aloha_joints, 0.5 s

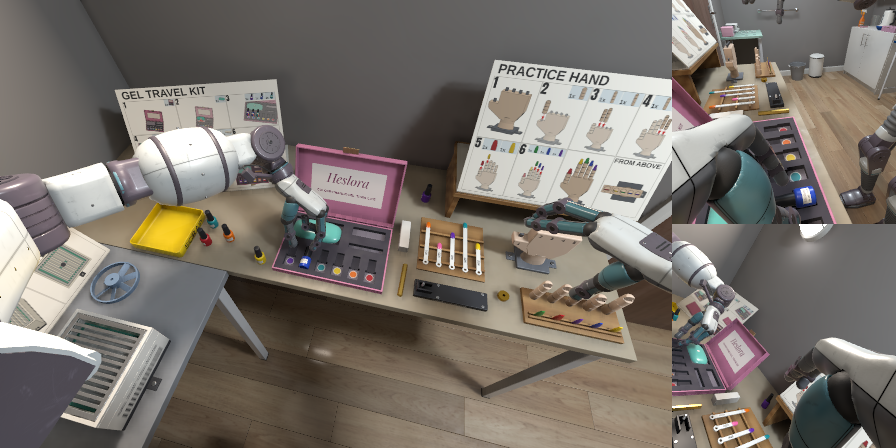R joints -12 53 17 132 78 -46 -23, 483 -301 252, 31 28 -91, 68 60 42, 119, tips 21 -14 152, 30 130 154, 6 130 155. L joints 59 48 -70 88 108 -74 -49, 525 190 59, -48 1 -88, -8 100 5, 17, tips 21 -31 153, 23 -82 155, 9 -54 84. Torso joints 552. Base. Head 13 54. Camera 122 16 742, 57 13 -81, 22 -98 0
[1.035, 0.838, -1.230, 1.533, 1.886, -1.299, -0.849, 0.14, 0.021, -0.031, 0.153, 0.023, -0.082, 0.155, 0.009, -0.054, 0.084, -0.207, 0.920, 0.291, 2.298, 1.370, -0.805, -0.406, 1.00, 0.021, -0.014, 0.152, 0.030, 0.130, 0.154, 0.006, 0.130, 0.155, 0.552, 0.000, 0.000, 0.000, 0.224, 0.950]

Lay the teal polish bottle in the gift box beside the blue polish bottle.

[1.109, 1.070, -1.257, 1.895, 1.462, -1.106, -0.349, 0.15, 0.022, -0.031, 0.153, 0.023, -0.085, 0.155, 0.009, -0.054, 0.093, -0.207, 0.920, 0.288, 2.296, 1.368, -0.806, -0.405, 1.00, 0.021, -0.014, 0.152, 0.030, 0.130, 0.154, 0.006, 0.130, 0.155, 0.553, 0.000, 0.000, 0.000, 0.224, 0.949]
